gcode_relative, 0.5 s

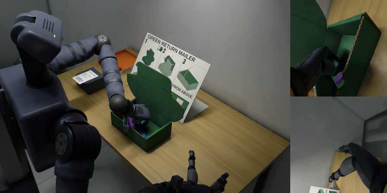R 379 -437 258, 85 52 3, 49 -77 -42, 96, tips 15 -12 123, 21 106 124, 4 106 125, -13 107 122, -28 104 102. L 438 33 21, 12 35 -93, -94 33 1, 4, tips 14 -33 125, 16 -60 126, 7 -45 65, -10 -42 57, -22 -42 52. Base. Camera -93 -817 963, 43 66 -61, 84 -54 1

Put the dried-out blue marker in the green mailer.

T2 G91 G1 X0.0 Y0.0 Z0.0 A0.0 B0.0 C0.0 S12.1
T2 M100 (thumb) 0.0 7.7 -0.5
T2 M100 (index) -1.5 -7.7 -0.4
T2 M100 (middle) 0.0 -0.1 2.5
T2 M100 (ring) 0.1 0.9 4.1
T2 M100 (little) -1.0 0.1 1.2
